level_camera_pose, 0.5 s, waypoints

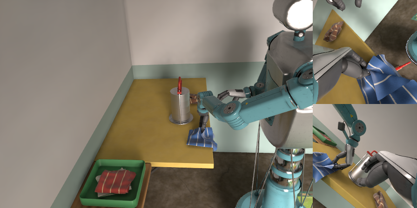R 314 746 1278, -66 75 2, -75 -66 1, 30, tips 15 25 124, 21 69 125, 4 70 125. L 189 840 1185, -17 94 -31, -11 -33 -94, 0, tips 15 -39 125, 23 -49 125, 4 -48 125. Base. Camera 865, -4 48 87, 100 8 0
R579686570434575502425434501030t500500500i500500500m500500500 L547710546483594469489467406000t500500500i500500500m500500500 B500500500

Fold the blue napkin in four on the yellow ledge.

Ri500499500 L547710550498599485483485403007t500502500i498491499m500491500
